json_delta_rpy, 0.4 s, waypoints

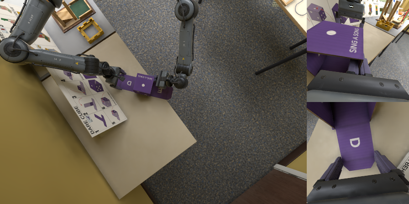R 434 -230 757, 23 25 -94, 73 -68 0, 90. L 502 -85 787, -64 -68 -36, -73 68 0, 6. Base. Camera 745 -188 1824, -9 6 -99, 49 87 1

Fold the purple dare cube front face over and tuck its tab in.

{"right": {"position": {"x": 10.4, "y": 11.8, "z": 34.3}, "rotation": {"roll": -16.9, "pitch": 15.2, "yaw": -1.9}, "grip": 0.90}, "left": {"position": {"x": -0.3, "y": -0.1, "z": -0.2}, "rotation": {"roll": 0.0, "pitch": -0.1, "yaw": 0.0}, "grip": 0.00}, "base": {"forward": -0.2, "left": -0.1, "turn_left": 0.0}}
